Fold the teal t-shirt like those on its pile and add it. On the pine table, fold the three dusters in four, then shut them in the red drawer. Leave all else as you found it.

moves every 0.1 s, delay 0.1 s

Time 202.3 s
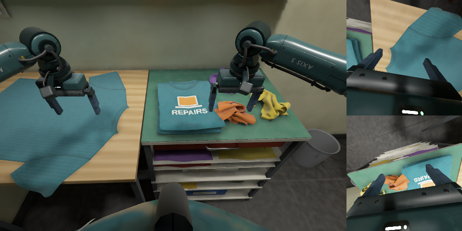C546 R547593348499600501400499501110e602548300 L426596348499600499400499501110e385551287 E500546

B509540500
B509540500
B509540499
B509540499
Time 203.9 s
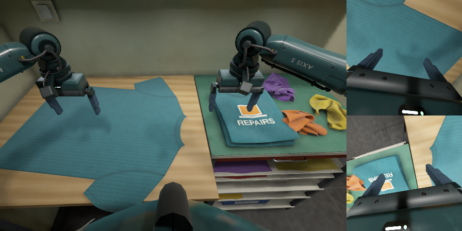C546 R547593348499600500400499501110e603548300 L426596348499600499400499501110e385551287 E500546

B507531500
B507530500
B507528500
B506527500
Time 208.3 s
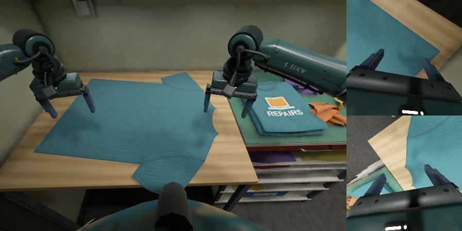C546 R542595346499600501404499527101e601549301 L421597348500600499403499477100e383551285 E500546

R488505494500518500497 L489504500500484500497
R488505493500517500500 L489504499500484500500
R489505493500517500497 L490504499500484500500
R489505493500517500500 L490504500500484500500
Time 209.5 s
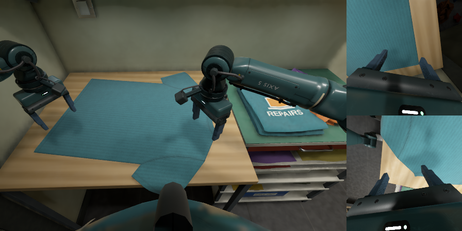C546 R526602337500600500453500588084e593555304 L407603348500600500445500416083e379552279 E500546

R489507494500517500497 L491506499500484500500
R489507493500517500500 L491506500500484500500
R490507493500517500497 L491506500500484500495
R489506493500517500500 L491506499500484500500
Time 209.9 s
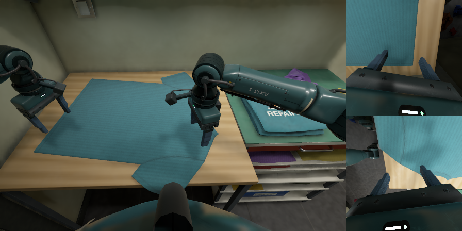C546 R522605334500600500479500598078e589558305 L403605347500600500468500405079e378553277 E500546

R489506493500517500500 L491506499500484500497
R489507493500518500500 L491506500500484500500
R490508494500517500495 L491506500500484500497
R490507493500517500500 L491506499501484500500
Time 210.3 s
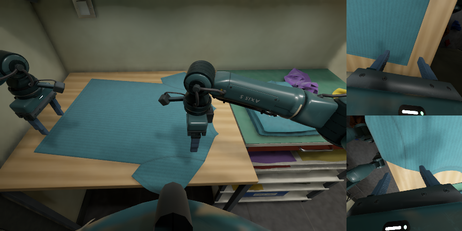C546 R517608331500600500506500600074e586561306 L399608347500600500493500400072e378554276 E500546

R490507493500517500497 L492507499501484500500
R489508493501517500500 L492507499500483500500
R489508493501517500500 L491508499500483499495
R490508493500517500500 L491508499500484499500
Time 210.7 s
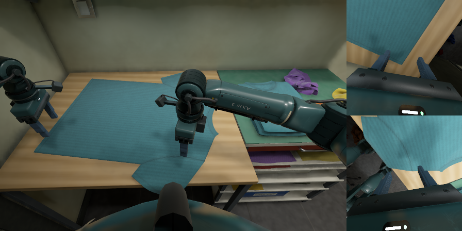C546 R512612328500600500532500595070e583564306 L396611347500600500518500402068e377554274 E500546

R490509493500518500495 L492508499500484500500
R490509494500518500500 L492508499500483500500
R490509493500517500500 L492509499500483500495
R490509493500517500500 L492509499500483500500
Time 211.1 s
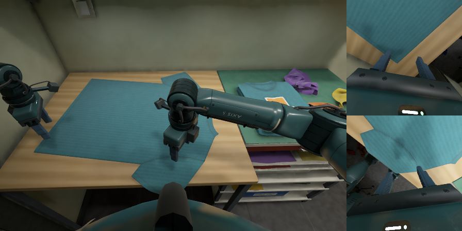C546 R507615325500600500556500583065e579568306 L392615346500600500543500410063e376555273 E500546

R490509493501517500495 L493509499500484500497
R490509493501517500500 L493510499500484500500
R490509493500517500500 L492510499500483500500
R490510493500517500500 L492510499500483500500
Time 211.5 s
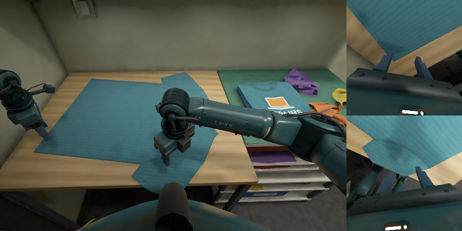C546 R503620322500600500576500565060e575572305 L388619346500600500565500424059e376556272 E500546

R491510493500517500495 L493510499500484500495
R490511493500518500500 L493511498500484500500
R490510493501518500497 L493511498500483500500
R490510493500517500500 L493510499500483500500
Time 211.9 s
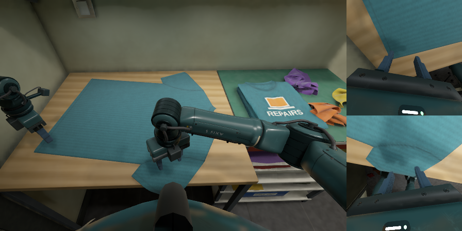C546 R499624319500600500591500541052e571576303 L385624345500600500582500443054e376558272 E500546

R491510493500517500500 L493511499500484500495
R491511493500517500500 L493511498500484500500
R490511493501517500495e491514492 L493511498500484500500
R491511492501517500500 L493512499500484500497
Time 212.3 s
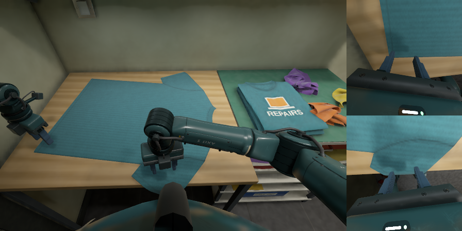C546 R494629316500600500599500516048e567581301 L382629344500600500594500466049e377559271 E500546

R491511493500516500500 L494512499500484500500
R493508495500512500500 L495508499500488500500
R496505497500507500500 L497505499500493500500
R498502499500503500500 L499502499500497500500
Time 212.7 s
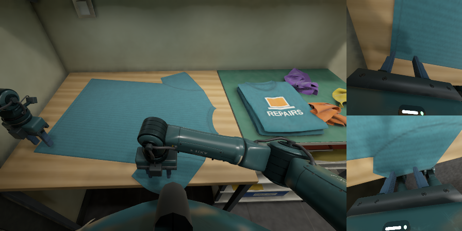C546 R491633313501600500600499495047e563586298 L379633344500600500599500486046e377561271 E500546

L500501500500499500500
R500500500 L500500500
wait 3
Le502508497
Le504515496
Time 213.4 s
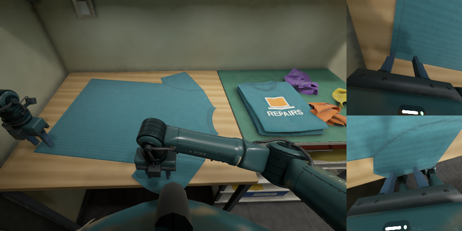C546 R491633313501600500600499493047e562586298 L379633344500600500599500488046e377561271 E500546

Le505516497
Le506516497
Le507517498
Le508517498
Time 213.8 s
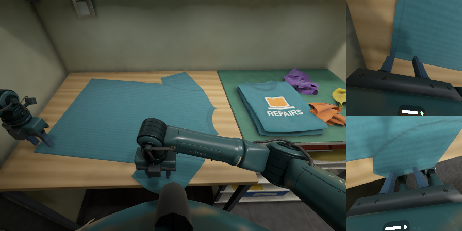C546 R491633313501600500600499493047e562586298 L379633344500600500599500488046e379568270 E500546

L500501499e508517498
Le509517499
Le511518500
Le512517501
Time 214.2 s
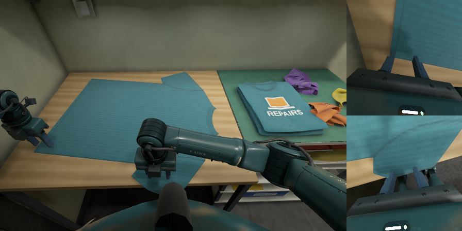C546 R491633313501600500600499493047e562586298 L379633344500600500599500488046e383576269 E500546

hold
hold
hold
hold
R500501500 L499501500
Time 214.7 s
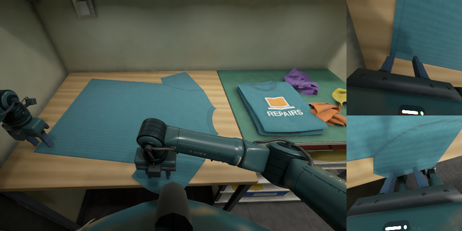C546 R491633313501600500600499493047e562586298 L379634344500600500599500488046e386580269 E500546

R500503500 L499503500
R500506500 L500506500
R500508500 L501508500
R500509500 L500509500
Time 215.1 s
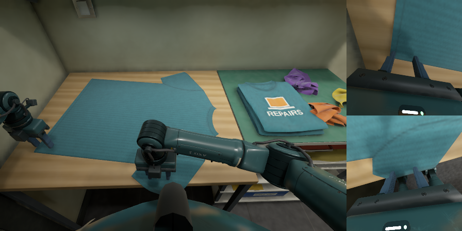C546 R491635313501600500600499493047e562587298 L379635344500600500599500488046e386580269 E500546

R500509500 L500510500
R500509500 L500510500
R501509500 L500509500
R500507500 L500506499
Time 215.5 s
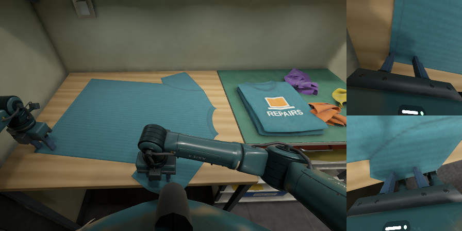C546 R491639313501600500600499493047e562588297 L379639344500600500599500488046e387581269 E500546

R500504501500500500497 L500506499
R500504501500500500496 L500506500499500500497
L500506499499500500496
R501504500500501499503
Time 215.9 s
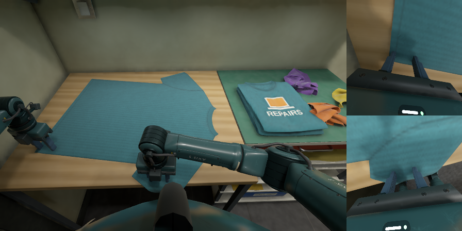C546 R490640314500600500600500493044e562588297 L379640345499600500599501488043e387582270 E500546

L500506499499500499503
hold
hold
hold
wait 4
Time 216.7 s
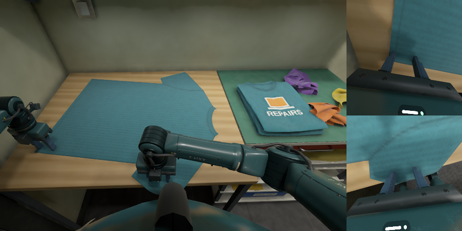C546 R490640314500600500600500492046e562588297 L379639344500600500599500488046e387582270 E500546

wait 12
L499504499
R500502500499500500496 L499503499500500500496
hold
R500502500500500499500 L500503499
hold
hold
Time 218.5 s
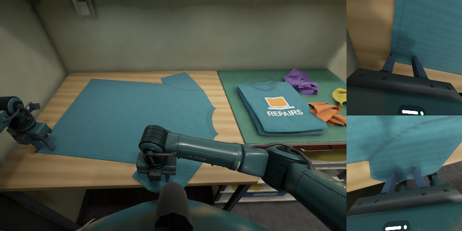C546 R490640313500600500600500493042e562588296 L379639344500600501599501488042e387582269 E500546

R501502500500500500495 L500503499499500499495
hold
hold
hold
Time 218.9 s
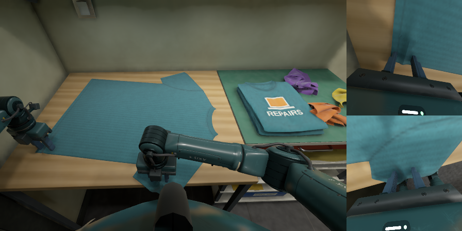C546 R490640313500600500600500493038e563588296 L379639344500600500599500488037e387582269 E500546

R500502500500500499495 L501503500500500500495
hold
hold
hold
R501502500499500500495 L501503499499500500495
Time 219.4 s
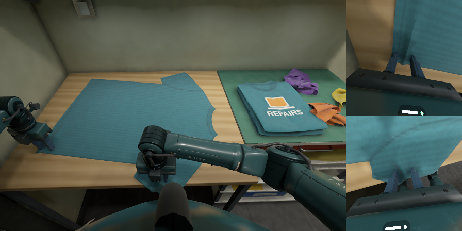C546 R490640313500600500600500493033e562588297 L379639344500600501599500488033e387582269 E500546

hold
R501502500500500500495 L501503499500500500495
L502503499
R500502500500500499495 L501503499500500500495
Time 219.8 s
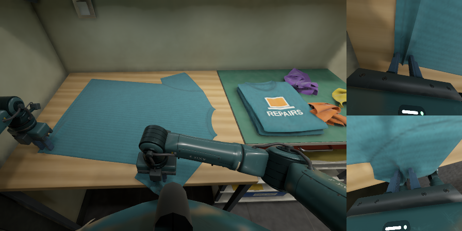C546 R491640313499600500600501493023e563588296 L380639344500600500599500488023e387582269 E500546

L501503499
R500502500500500500495 L501503500499500499494
L502503500
R501502500499500499496 L503503499500500500496
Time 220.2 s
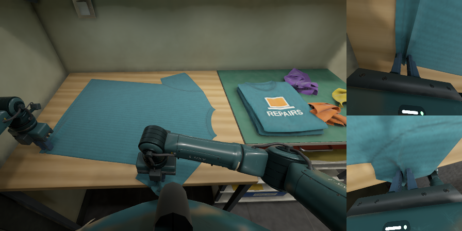C546 R490640313500600500600500493014e562588296 L380639344500600500599500488013e387582269 E500546

L503503499
R501502500500500500497 L502503499499500500497
L503503499
R501502500500500499495 L503503499
